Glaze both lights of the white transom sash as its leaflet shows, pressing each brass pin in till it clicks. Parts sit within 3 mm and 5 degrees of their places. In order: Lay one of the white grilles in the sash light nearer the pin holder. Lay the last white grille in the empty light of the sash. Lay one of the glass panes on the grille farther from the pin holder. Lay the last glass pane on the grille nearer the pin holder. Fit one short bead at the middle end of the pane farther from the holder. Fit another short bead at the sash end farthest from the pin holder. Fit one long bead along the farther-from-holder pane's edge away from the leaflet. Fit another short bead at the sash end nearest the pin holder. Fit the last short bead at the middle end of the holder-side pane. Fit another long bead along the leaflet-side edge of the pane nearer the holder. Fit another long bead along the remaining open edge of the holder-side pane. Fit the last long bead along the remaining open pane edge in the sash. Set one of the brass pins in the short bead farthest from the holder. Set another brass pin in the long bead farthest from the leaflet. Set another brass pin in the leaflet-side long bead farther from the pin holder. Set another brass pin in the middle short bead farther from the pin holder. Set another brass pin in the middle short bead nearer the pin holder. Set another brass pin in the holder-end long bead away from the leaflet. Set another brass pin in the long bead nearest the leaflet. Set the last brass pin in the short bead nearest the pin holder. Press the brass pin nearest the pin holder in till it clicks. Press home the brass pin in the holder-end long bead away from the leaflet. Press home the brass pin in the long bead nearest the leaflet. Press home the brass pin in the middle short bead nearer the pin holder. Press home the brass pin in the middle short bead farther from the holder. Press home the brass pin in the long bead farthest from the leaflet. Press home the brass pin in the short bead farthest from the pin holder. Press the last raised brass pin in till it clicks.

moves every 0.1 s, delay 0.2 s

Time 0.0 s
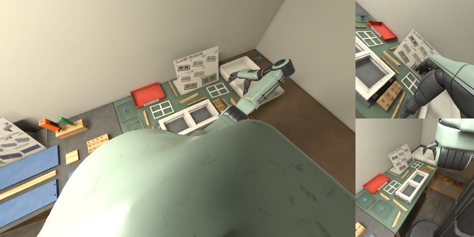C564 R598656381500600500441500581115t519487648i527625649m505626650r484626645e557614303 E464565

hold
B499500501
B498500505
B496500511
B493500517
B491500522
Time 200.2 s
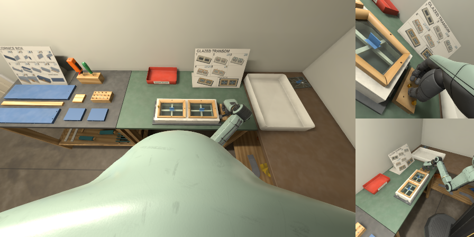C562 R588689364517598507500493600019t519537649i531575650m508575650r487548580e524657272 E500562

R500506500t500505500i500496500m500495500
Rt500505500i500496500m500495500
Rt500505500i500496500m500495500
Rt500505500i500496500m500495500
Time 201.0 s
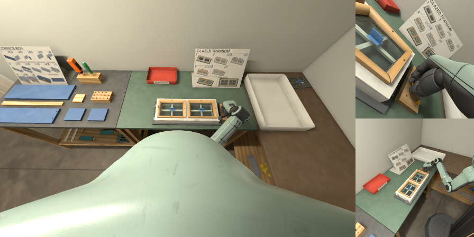C562 R589691364517598507500493600003t519545649i531567650m509565651r487548580e524657272 E500562

Rt501509497i499496498m500496498
Rt501506499i499496499m500497499r500500496
Rt500504499m500498500
Rr500501497
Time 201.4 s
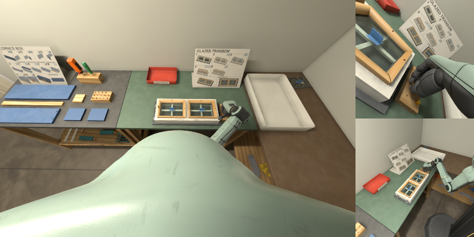C562 R589692364517598507500493600001t519547649i531569650m508565649r487548575e524657272 E500562

R500499500t501506498m500498499r500501498
R500492500t501507498i499495498r500501498
R500484500t501506498r500501498
R498477500t501505499i499496499r500501499
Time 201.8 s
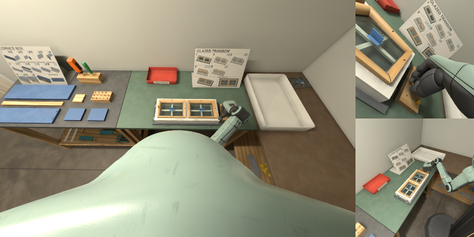C562 R588690364517598507500493600001t519547649i531568650m508565650r487549572e524657272 E500562

R493473500
R477470499r500500501
R459469497499500501500
R446474496499500502500
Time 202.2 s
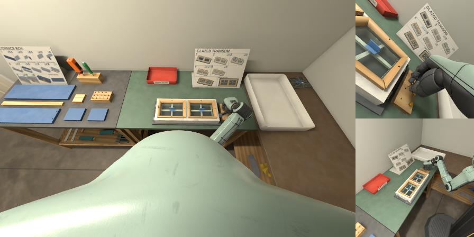C562 R584679364517598507500493600001t519547649i531568651m508565650r487550571e523657272 E500562

R440480495t500506498i499495498
R437486495499500502500t501507498r500500499
R436490495499500503500r500500498
R436492495
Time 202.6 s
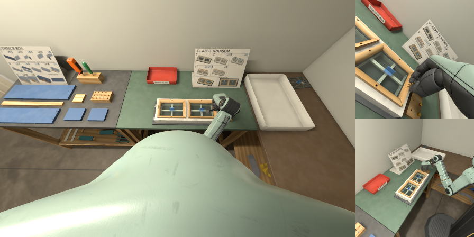C562 R559669362516599507501493600001t519547649i531568650m508565650r487550572e513660268 E500562

R435494495500500503500r500501499
R435496494r500501499
R436498494499500503500
R438500495
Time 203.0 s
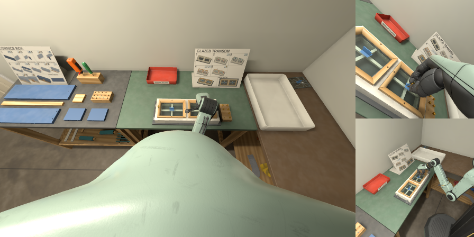C562 R530666360513599506501493600001t519547649i531568650m508565650r487551570e504662261 E500562

R440502496499499502500
R440504496500499503500
R442506495
R454509496
